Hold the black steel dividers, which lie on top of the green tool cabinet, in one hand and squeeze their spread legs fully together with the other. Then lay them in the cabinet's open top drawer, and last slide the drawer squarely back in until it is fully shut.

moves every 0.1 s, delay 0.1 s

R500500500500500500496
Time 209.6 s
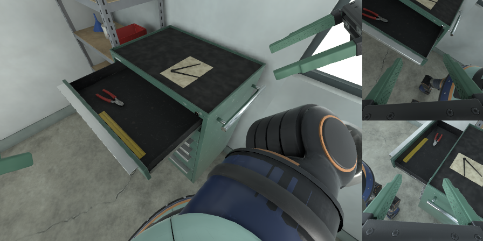C553 R546543319426564522525496597080e609569281 L441551273539565566592466479080e386566198

R494505512500501498500
R484514531500504494497
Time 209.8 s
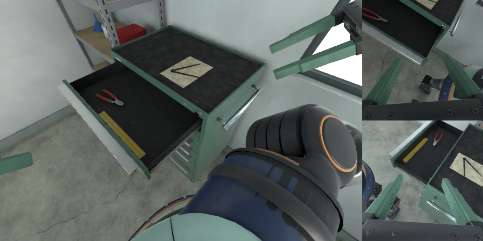C553 R546544320427564522525496597076e609569281 L441551273539564566592466479080e386566198

R478520543500505493500
R477522547500504493497
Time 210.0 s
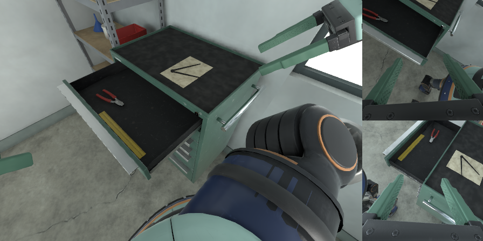C553 R542547328431568524528495596074e610567284 L441551273539564566592466479080e386566198

R477521545501503494500
R477521545501503495497e497485524
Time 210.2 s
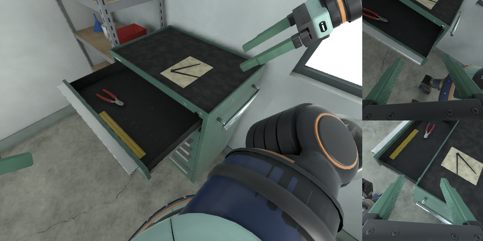C553 R537552338435572525530494595071e610564288 L441551273539564566592466479080e386566198

R477522545500502496500e494488528
R477522544500501497500
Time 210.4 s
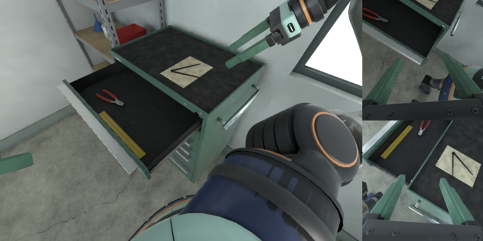C553 R532557348438574526531492595068e609560293 L441551273539564566592467479080e386566198

R476523544500500498500
R476523543500499499495
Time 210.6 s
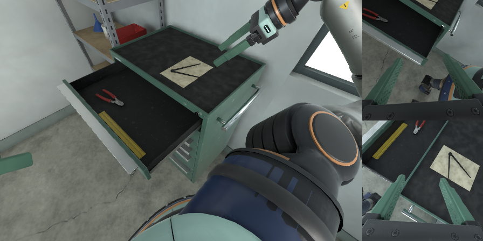C553 R526562357440576525530492595068e608557300 L441551273539565566592467479080e386566198

R475524543500498500500
R475524542499497501497
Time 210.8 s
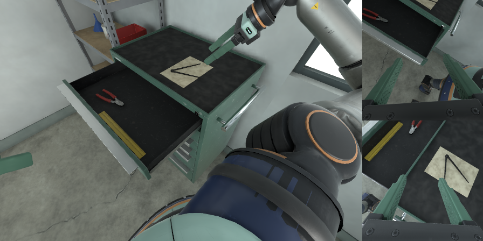C553 R521567366440576524529493596063e605554306 L441551273539564566592467479080e386566198

R474525542499496502500
R474525541499494502497
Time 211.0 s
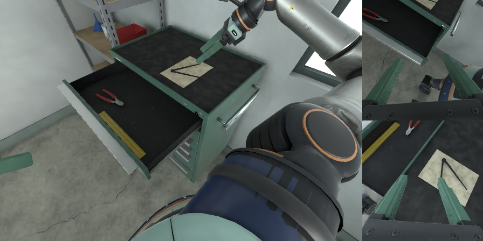C553 R516573375439576521526494596060e602551313 L441551273539564566592467479080e386566198

R474526540499493503500
R474527539499492504496
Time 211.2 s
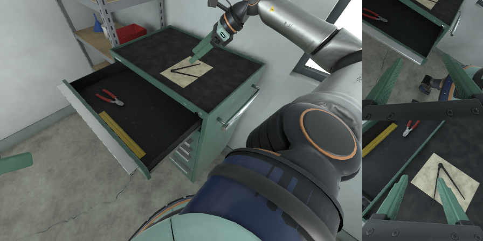C553 R510578384436575517520496598057e597549320 L441551273539564566592467479080e386566198

R474529538499490505500
R474530535499489506500
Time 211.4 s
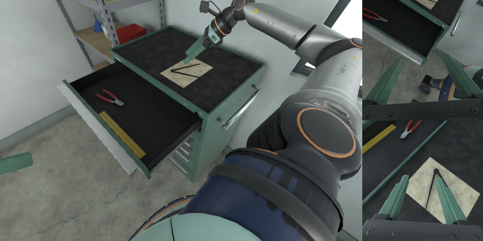C553 R504585392433574511514498599053e591548327 L441551273539564566592467479080e386566198

R475531532499491506500
R477530528500494504500
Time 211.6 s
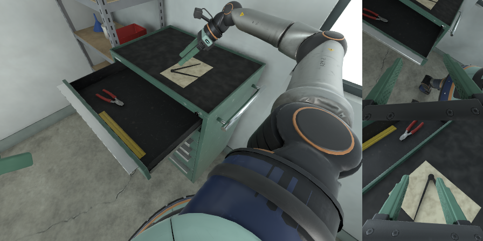C553 R499591399430571504505500600053e582547334 L441551273539564566592467479080e386566198

R484521518
R493509508501500501497
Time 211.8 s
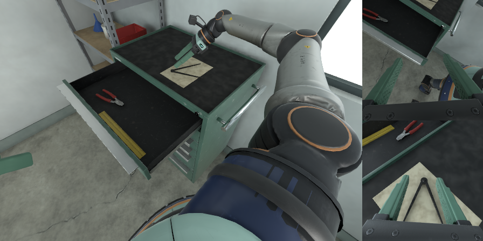C553 R494598404428570501501500600053e573548339 L441551273539565566592467479080e386565198

hold
hold
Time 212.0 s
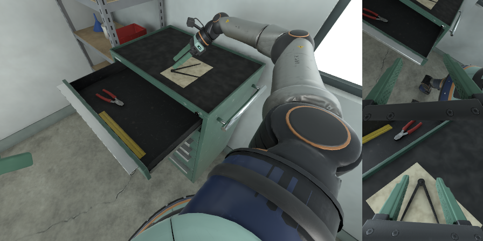C553 R494599405428569501501500600050e570549341 L441551273539565566592467479080e386565198

hold
hold
hold
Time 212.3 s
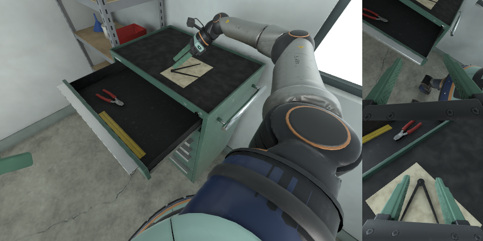C553 R493599405428569502502499600050e570549341 L441551273539564566592466479080e386566198

hold
R500500500499500500486
R499502499
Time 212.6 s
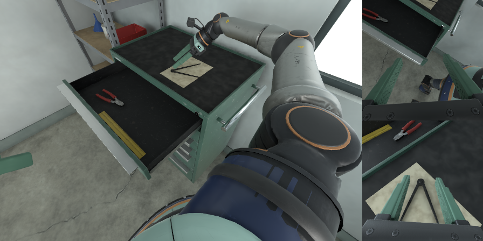C553 R494599405428569501502500600049e570549341 L441551273539564566592466479080e386566198

R498504499
R497505499
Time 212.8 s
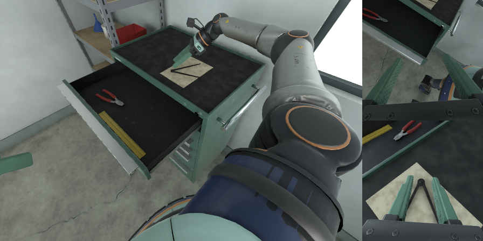C553 R493599405428569501502500600036e570549341 L441551273539564566592466479080e386566198

R497505500e498497502
R497505499
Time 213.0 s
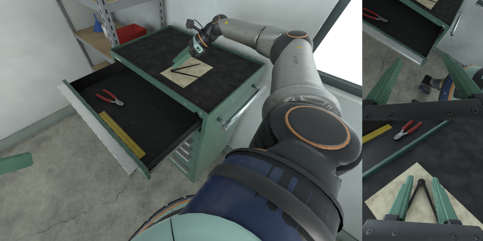C553 R493601405428569501501500600036e569550341 L441551273539565566592466479080e386566198

R498504500
R498506499
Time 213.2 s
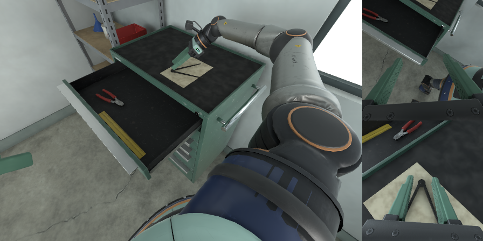C553 R492602405428569501502500600036e569549341 L441551273539564566592466479080e386566198

R498505500
R498505499
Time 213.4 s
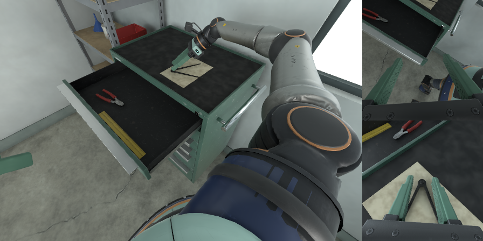C553 R492603405428569501502500600036e569549341 L441551273539565566592466479080e386566198

R498505500
R498505500
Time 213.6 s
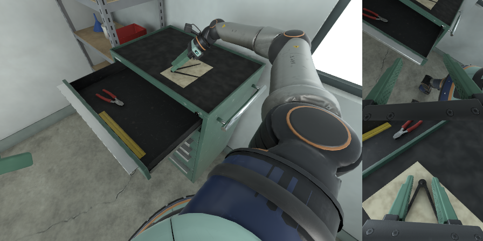C553 R491604405428569501502500600036e568550342 L441551273539564566592466479080e386566198

R498505500
R498506500
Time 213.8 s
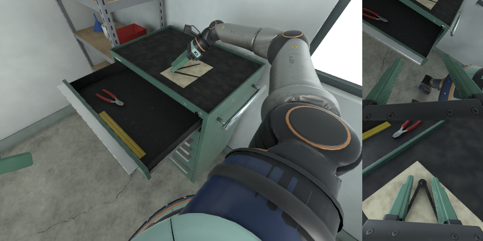C553 R491605405428569501502500600036e568550342 L441551273539564566592466479080e386565198

R498506500
R498505500
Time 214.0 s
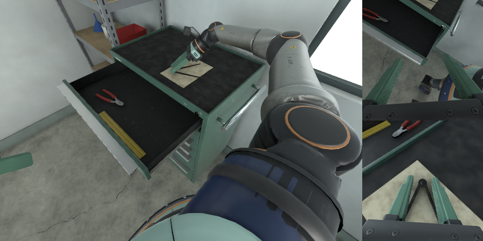C553 R490606405428569501502500600036e568550342 L441551273539564566592466479080e386566198

R498505501
R498505501
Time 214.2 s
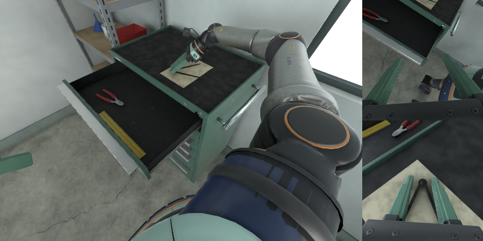C553 R490607405427569501501500600036e567551342 L441551273539564566592466479080e386566198

R500500500500500500500
R502500500
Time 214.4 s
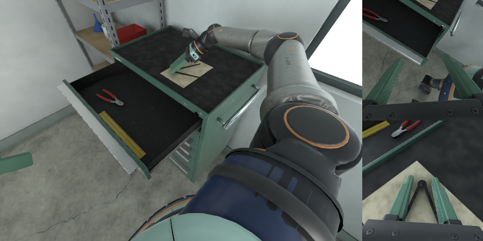C553 R489607405427568501501500600036e567551343 L441551273539564566592466479080e386566198

hold
hold
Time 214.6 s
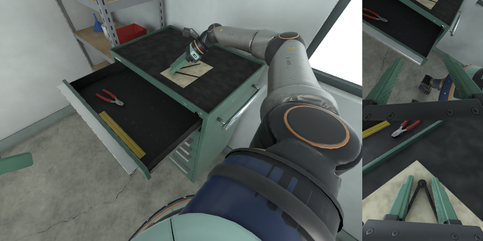C553 R490607405427569501501500600036e567551342 L441551273539565566592466479080e386566198

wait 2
R500501500500500499500
hold
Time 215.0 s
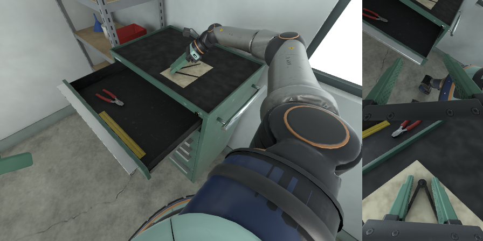C553 R490607405427569501501500600036e567551342 L441551273539564566592466479080e386566198

R500501499500499500464
hold
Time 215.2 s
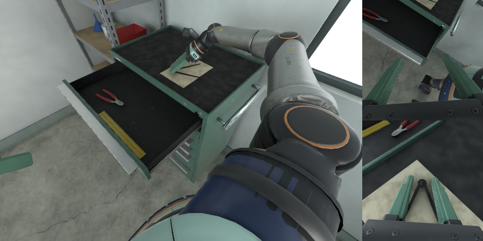C553 R490607405428569501501500600036e567551342 L441551273539564566592466479080e386566198

R500500500500500500500
hold
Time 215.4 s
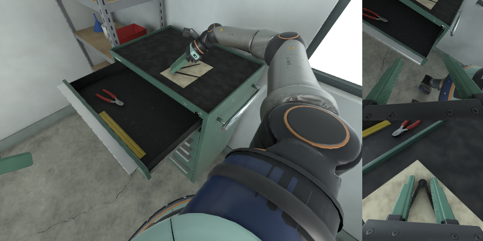C553 R490607405427569501501500600026e567551342 L441551273539564566592466479080e386566198

hold
hold
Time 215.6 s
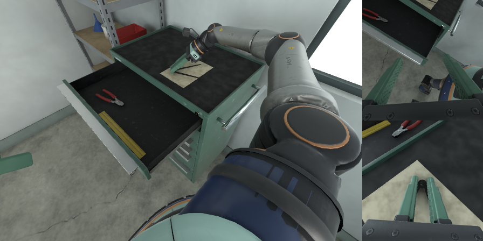C553 R490607405428569501501500600017e567551342 L441551273539564566592466479080e386566198

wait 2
R500487500 L508505514502503495500
R499472497498501501500 L515510529504506489500
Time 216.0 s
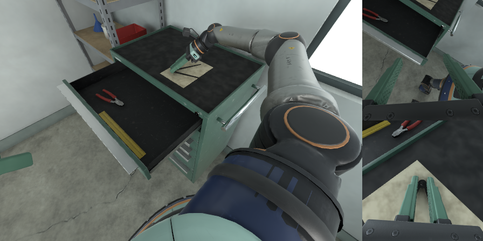C553 R490607405428569501501500600017e567551342 L441551273539564566592466479080e386566198

R494460489494502506500 L516513534505507487500
R490458478491503511500 L514513532505507488500
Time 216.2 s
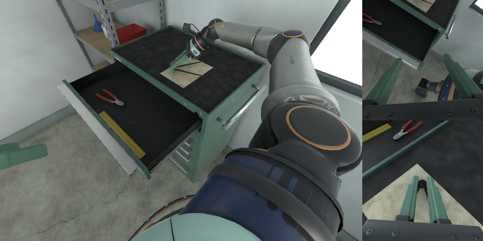C553 R490601404427569501502501600017e568549342 L444553279547559565588460474080e388571202

R487461469489504513500 L513513532505507487500
R484468464488503513500 L512512530505507487500
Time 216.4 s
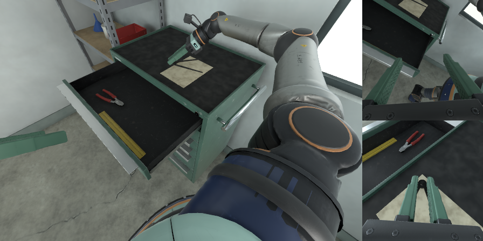C553 R488592400422563498504508600017e573548340 L447556286556552564582453467080e391577205

R481474460487502513500 L511512529505507487500
R480478456487501512500 L510511527505506487500
